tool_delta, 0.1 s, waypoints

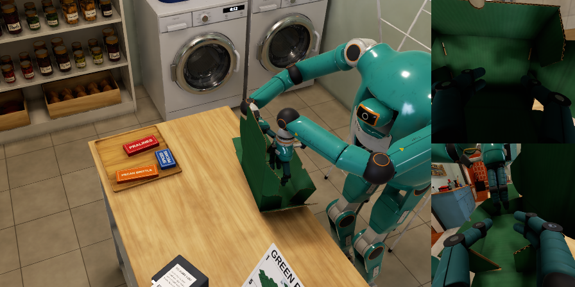R 189 1101 1249, 23 9 -97, -97 9 -22, 36, tips 0 -27 146, 12 26 147, -12 25 147. L 221 1101 1121, -2 100 0, 23 0 -97, 61, tips 0 40 145, 12 -38 147, -12 -38 147. Base. Camera 2044, 0 65 76, 100 0 0

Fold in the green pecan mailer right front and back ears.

R496501500500500502501t500501500i500500500m500501500 L565485479500502496500t500500500i500500500m500500500 B500500500
